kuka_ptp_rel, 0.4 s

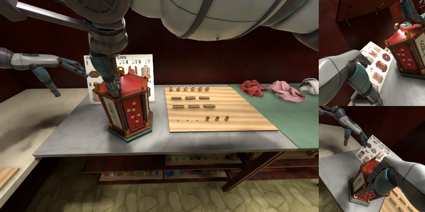R joints 148 23 -82 123 78 -86 82, 566 134 263, 1 2 -100, 94 35 2, 4, tips 22 45 153, 34 69 154, 8 70 154. L joints 114 82 -64 106 115 -50 -28, 725 395 206, 25 -24 -94, -66 66 -35, 119, tips 22 14 152, 30 -130 154, 6 -130 154. Torso joints 271. Base. Head -1 39. Camera 266 -2 431, 78 -2 -63, -2 -100 0

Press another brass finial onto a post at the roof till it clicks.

R: PTP_REL {A1 0.20, A2 -0.04, A3 0.33, A4 -0.15, A5 0.39, A6 -0.23, A7 -0.14}
R: GRIP(0.0)
R: SET_thumb({thumb_x -0.1, thumb_y 0.0, thumb_z 0.0})
R: SET_index({index_x 0.5, index_y -0.5, index_z 0.2})
R: SET_middle({middle_x -0.9, middle_y -1.0, middle_z 0.3})
